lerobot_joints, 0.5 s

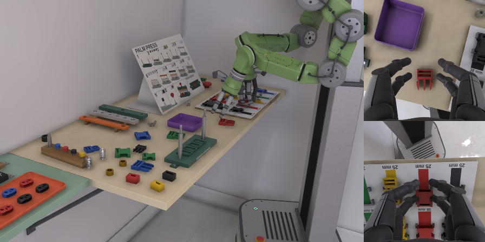R joints -30 -67 78 83 50 -124 7, 237 -73 44, -14 6 -99, 40 92 0, 17, tips 18 -16 146, 18 16 147, -18 17 147, -18 -17 147. L joints -16 -55 54 102 26 -95 125, 368 123 59, 37 -7 -93, -18 -98 0, 54, tips 18 35 147, 18 -35 147, -18 -35 146, -18 35 147. Torso joints 744. Base. Camera 412 1773 657, 6 -93 -37, -100 -8 4
{"right_j1.pos": -29.6, "right_j2.pos": -66.7, "right_j3.pos": 78.3, "right_j4.pos": 82.5, "right_j5.pos": 50.2, "right_j6.pos": -123.6, "right_j7.pos": 6.9, "right_grip.pos": 13, "right_thumb_x.pos": 18.1, "right_thumb_y.pos": -16.5, "right_thumb_z.pos": 146.2, "right_index_x.pos": 18.4, "right_index_y.pos": 16.3, "right_index_z.pos": 146.7, "right_middle_x.pos": -18.4, "right_middle_y.pos": 16.9, "right_middle_z.pos": 146.6, "right_ring_x.pos": -18.4, "right_ring_y.pos": -17.1, "right_ring_z.pos": 147.2, "left_j1.pos": -16.3, "left_j2.pos": -54.9, "left_j3.pos": 54.1, "left_j4.pos": 102.5, "left_j5.pos": 26.5, "left_j6.pos": -95.2, "left_j7.pos": 125.0, "left_grip.pos": 43, "left_thumb_x.pos": 18.4, "left_thumb_y.pos": 35.2, "left_thumb_z.pos": 146.5, "left_index_x.pos": 18.4, "left_index_y.pos": -35.3, "left_index_z.pos": 146.5, "left_middle_x.pos": -18.4, "left_middle_y.pos": -35.2, "left_middle_z.pos": 146.5, "left_ring_x.pos": -18.4, "left_ring_y.pos": 35.4, "left_ring_z.pos": 146.5, "t1.pos": 744.1, "forward.pos": 0.0, "left.pos": 0.0, "turn_left.pos": 0.0}

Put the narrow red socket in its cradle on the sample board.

{"right_j1.pos": -29.3, "right_j2.pos": -66.5, "right_j3.pos": 78.5, "right_j4.pos": 79.0, "right_j5.pos": 47.3, "right_j6.pos": -118.8, "right_j7.pos": 3.4, "right_grip.pos": 32, "right_thumb_x.pos": 18.1, "right_thumb_y.pos": -29.7, "right_thumb_z.pos": 146.8, "right_index_x.pos": 18.4, "right_index_y.pos": 29.9, "right_index_z.pos": 146.7, "right_middle_x.pos": -18.4, "right_middle_y.pos": 30.1, "right_middle_z.pos": 145.5, "right_ring_x.pos": -18.4, "right_ring_y.pos": -30.2, "right_ring_z.pos": 145.5, "left_j1.pos": -17.2, "left_j2.pos": -50.3, "left_j3.pos": 46.6, "left_j4.pos": 101.1, "left_j5.pos": 23.9, "left_j6.pos": -90.1, "left_j7.pos": 124.4, "left_grip.pos": 27, "left_thumb_x.pos": 18.4, "left_thumb_y.pos": 25.2, "left_thumb_z.pos": 146.0, "left_index_x.pos": 18.4, "left_index_y.pos": -23.8, "left_index_z.pos": 145.6, "left_middle_x.pos": -18.4, "left_middle_y.pos": -23.8, "left_middle_z.pos": 145.5, "left_ring_x.pos": -18.4, "left_ring_y.pos": 24.0, "left_ring_z.pos": 145.5, "t1.pos": 743.9, "forward.pos": 0.1, "left.pos": 0.0, "turn_left.pos": 0.0}
